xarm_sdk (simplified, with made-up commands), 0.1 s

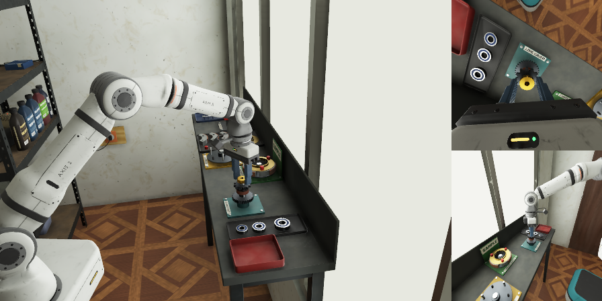R 549 436 110, 0 0 -100, -74 67 0, 41. Camera 635 -608 700, -11 90 -43, 99 10 -5
arm.set_servo_cartesian([548.6, 436.3, 110.2, -179.8, 0.1, -132.4])
arm.set_gripper_position(315)

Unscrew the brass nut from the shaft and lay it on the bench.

arm.set_servo_cartesian([548.9, 436.4, 110.1, -180.2, -0.1, -144.1])
arm.set_gripper_position(6)
